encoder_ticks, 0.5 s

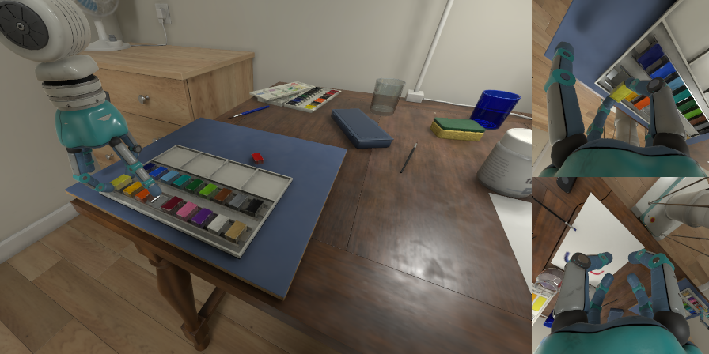R joints 71 77 -59 134 97 -90 -18, 336 -271 209, 0 1 -100, 0 100 1, 34, tips 0 -24 123, 24 0 123, 0 24 123, -24 0 123. L joints 41 92 -68 128 -107 62 55, 300 403 38, 0 -1 -100, 100 6 0, 24, tips 0 19 123, 78 0 121, 0 -19 122, -84 0 118. Torso joints 420. Base. Head 29 37. Camera 153 42 266, 70 39 -60, 48 -87 0
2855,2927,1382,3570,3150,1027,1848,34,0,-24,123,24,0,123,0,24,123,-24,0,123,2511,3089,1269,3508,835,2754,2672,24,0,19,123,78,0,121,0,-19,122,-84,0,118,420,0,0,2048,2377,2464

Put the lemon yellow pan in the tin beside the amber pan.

2855,2927,1382,3570,3149,1027,1849,34,0,-24,123,24,0,124,0,24,124,-24,0,124,2508,3096,1268,3492,847,2746,2635,9,0,11,119,78,0,121,0,-7,117,-84,0,118,420,0,0,2048,2379,2464
